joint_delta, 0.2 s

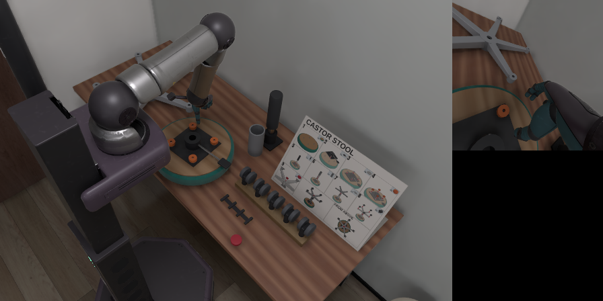R joints -4 84 21 92 -9 -24 -35, 494 244 159, 1 0 -100, 71 71 0, 70, tips 15 4 125, 24 90 126, 7 89 125, -10 40 66, -22 39 59. Torso joints 920. Base. Camera -192 -673 1307, 43 47 -77, 74 -67 1

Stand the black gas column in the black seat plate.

R523404483541576524537500t500500500i500500500m500500500r500500500l500500500 B500500500
